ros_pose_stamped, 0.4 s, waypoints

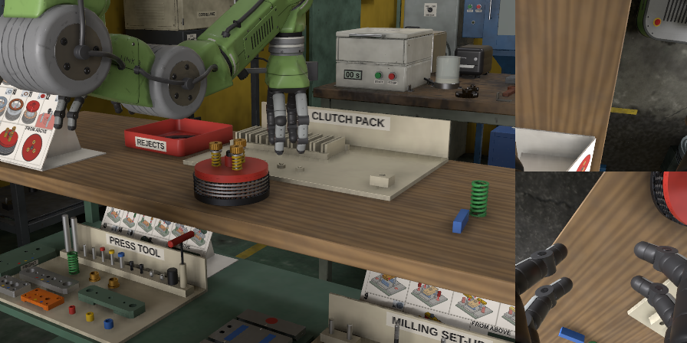R 486 -232 1043, 0 0 -100, 76 65 0, 60, tips 19 -38 147, 18 38 147, -18 38 146, -18 -37 146. L 468 219 1037, 0 0 -100, -100 -9 0, 126, tips 18 91 135, 18 -91 136, -18 -90 136, -18 91 136. Base. Camera -449 -799 1302, 80 54 -28, 55 -83 -2
right_pose: {position: {x: 0.4857, y: -0.2324, z: 1.0433}, orientation: {x: 0.420, y: 0.908, z: 0.001, w: 0.000}}
right_gripper: {position: 0.0604}
right_thumb: {thumb_x: 0.0186, thumb_y: -0.0381, thumb_z: 0.1468}
right_index: {index_x: 0.0184, index_y: 0.0383, index_z: 0.1468}
right_middle: {middle_x: -0.0184, middle_y: 0.0377, middle_z: 0.1463}
right_ring: {ring_x: -0.0184, ring_y: -0.0375, ring_z: 0.1460}
left_pose: {position: {x: 0.4683, y: 0.2188, z: 1.0367}, orientation: {x: 0.738, y: -0.674, z: 0.001, w: 0.002}}
left_gripper: {position: 0.1261}
left_thumb: {thumb_x: 0.0184, thumb_y: 0.0907, thumb_z: 0.1354}
left_index: {index_x: 0.0184, index_y: -0.0911, index_z: 0.1356}
left_middle: {middle_x: -0.0184, middle_y: -0.0902, middle_z: 0.1358}
left_ring: {ring_x: -0.0184, ring_y: 0.0907, ring_z: 0.1356}
base: {forward: 0.0000, left: 0.0000, turn_left: 0.000}

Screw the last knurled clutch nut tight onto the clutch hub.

finished: true
